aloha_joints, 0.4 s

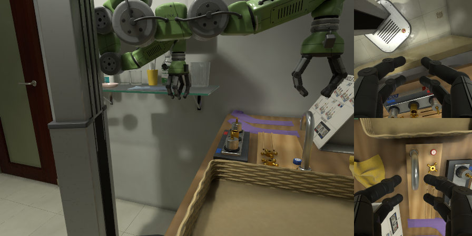R joints 4 9 73 27 125 142 -34, 577 -232 257, 0 0 -100, -90 43 0, 35, tips 19 -26 147, 18 26 147, -18 26 147, -18 -26 147. L joints -10 -56 51 124 75 -165 -50, 245 169 190, 0 0 -100, 70 71 0, 24, tips 18 20 147, 18 -20 147, -18 -20 147, -18 20 147. Torso joints 847. Base. Camera 156 -792 345, 8 96 -26, 100 -9 -1
[-0.173, -0.983, 0.884, 2.162, 1.304, -2.873, -0.873, 0.19, 0.018, 0.020, 0.147, 0.018, -0.020, 0.147, -0.018, -0.020, 0.147, -0.018, 0.020, 0.147, 0.069, 0.159, 1.275, 0.480, 2.175, 2.475, -0.593, 0.28, 0.019, -0.026, 0.147, 0.018, 0.026, 0.147, -0.018, 0.026, 0.147, -0.018, -0.026, 0.147, 0.847, 0.000, 0.000, 0.000]

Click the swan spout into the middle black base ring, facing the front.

[-0.172, -0.984, 0.882, 2.165, 1.304, -2.873, -0.875, 0.19, 0.018, 0.020, 0.147, 0.018, -0.020, 0.147, -0.018, -0.020, 0.147, -0.018, 0.020, 0.147, 0.067, 0.117, 1.226, 0.543, 2.216, 2.418, -0.549, 0.28, 0.018, -0.026, 0.147, 0.018, 0.025, 0.146, -0.018, 0.026, 0.147, -0.018, -0.025, 0.146, 0.848, 0.000, 0.000, 0.000]
